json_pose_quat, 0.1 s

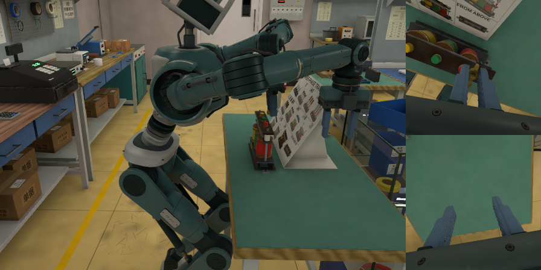R 482 -267 197, -1 0 -100, 99 15 -1, 55. L 316 -87 189, 12 5 -99, 32 -95 -1, 14. Base. Camera 279 -1149 525, -16 91 -37, 98 17 0
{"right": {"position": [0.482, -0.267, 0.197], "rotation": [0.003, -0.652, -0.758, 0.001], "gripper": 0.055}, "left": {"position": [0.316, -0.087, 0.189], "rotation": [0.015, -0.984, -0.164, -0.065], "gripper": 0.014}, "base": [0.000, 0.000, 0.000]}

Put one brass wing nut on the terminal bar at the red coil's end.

{"right": {"position": [0.491, -0.278, 0.197], "rotation": [0.000, -0.652, -0.758, 0.001]}, "left": {"position": [0.315, -0.111, 0.188], "rotation": [0.013, -0.982, -0.177, -0.068], "gripper": 0.008}}
